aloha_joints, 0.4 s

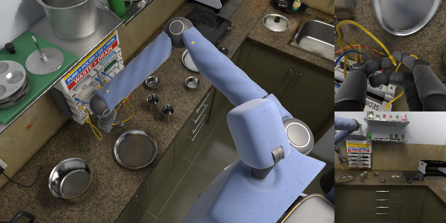R joints 103 4 -118 97 -71 -11 70, 794 82 210, 35 -15 -92, -33 91 -27, 0, tips 0 -8 167, 15 14 179, -15 -26 119. Torso joints 862. Base. Camera 9 381 1502, 41 -37 -83, -67 -75 0
[1.806, 0.070, -2.060, 1.697, -1.241, -0.184, 1.228, 0.00, 0.000, -0.008, 0.167, 0.015, 0.014, 0.179, -0.015, -0.026, 0.119, 0.862, 0.000, 0.000, 0.000]

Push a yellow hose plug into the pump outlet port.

[1.755, 0.025, -2.045, 1.573, -1.226, -0.311, 1.560, 0.00, 0.000, -0.002, 0.164, 0.015, -0.003, 0.171, -0.015, -0.026, 0.119, 0.862, 0.000, 0.000, 0.000]
